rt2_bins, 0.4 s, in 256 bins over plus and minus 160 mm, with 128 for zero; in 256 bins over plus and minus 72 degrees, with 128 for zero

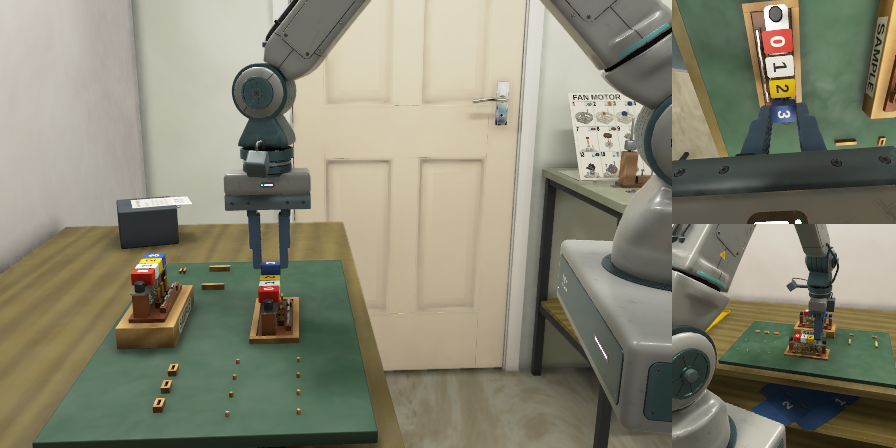R 564 -38 92, 0 0 -100, 98 21 0, 25. Base. Camera 347 778 354, 15 -96 -25, -99 -15 0

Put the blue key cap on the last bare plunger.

0 128 128 125 128 128 128 254 128 128 128
